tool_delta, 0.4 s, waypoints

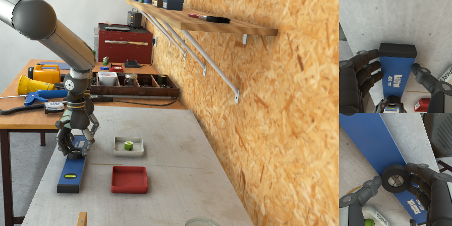R -273 530 1175, 0 100 1, -95 0 32, 49, tips 0 -33 145, 23 26 146, 0 33 147, -23 28 146. L -294 548 1347, 4 96 -28, 99 -1 11, 54, tips 0 38 144, 23 -35 146, 0 -34 146, -23 -29 146. Base. Camera 1320, 2 30 95, 100 -8 0

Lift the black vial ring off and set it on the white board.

R494501500499499396486t500510498i500500500m500491499r500497500 L499500503502500500485t500489499i500507499m500508499r500502500 B500500500
